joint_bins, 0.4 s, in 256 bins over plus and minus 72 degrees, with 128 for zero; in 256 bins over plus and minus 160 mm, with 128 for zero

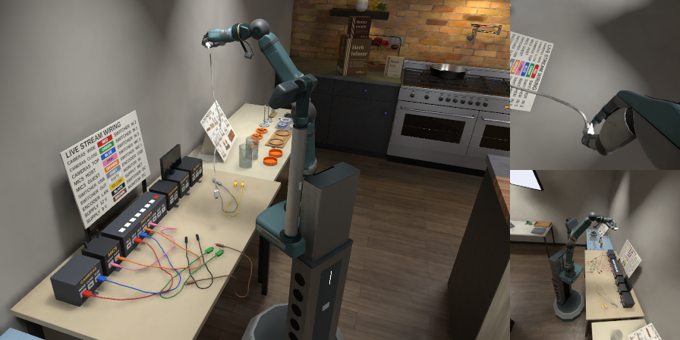R joints -31 -3 42 63 -58, 445 207 1691, 88 -7 -47, 23 93 28, 7, tips 16 31 124, 16 60 125, 7 45 62. Torso joints 647. Base. Camera -963 1166 2043, 66 -58 -48, -65 -76 3

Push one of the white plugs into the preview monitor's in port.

128 128 128 128 128 0 128 128 128 128 128 128 128 128 128 128 128 128 128
